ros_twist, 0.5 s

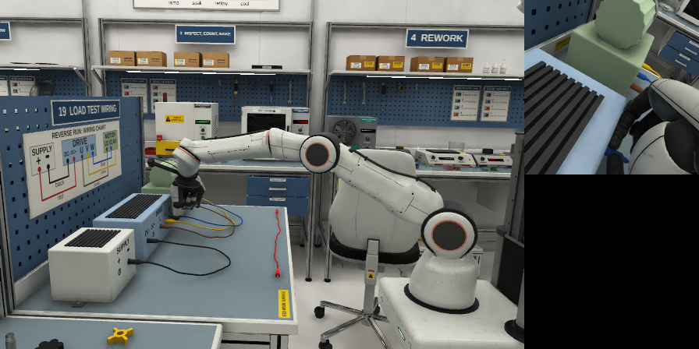R 819 -399 47, 21 1 -98, 6 -100 0, 0, tips 19 55 154, 27 79 156, 9 64 89, -14 62 79, -31 59 72. Base. Camera 493 923 467, 2 -98 -19, -100 -2 2

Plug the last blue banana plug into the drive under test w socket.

twist: {linear: {x: 0.000, y: 0.000, z: 0.000}, angular: {x: 0.00, y: 0.00, z: 0.00}}
gripper: {position: 0.000}
thumb: {thumb_x: -0.018, thumb_y: -0.049, thumb_z: 0.024}
index: {index_x: -0.006, index_y: 0.046, index_z: 0.026}
middle: {middle_x: 0.000, middle_y: 0.000, middle_z: 0.000}
ring: {ring_x: 0.000, ring_y: 0.000, ring_z: 0.000}
little: {little_x: 0.000, little_y: 0.000, little_z: 0.000}
cmd_vel: {linear: {x: 0.000, y: 0.000}, angular: {z: 0.000}}
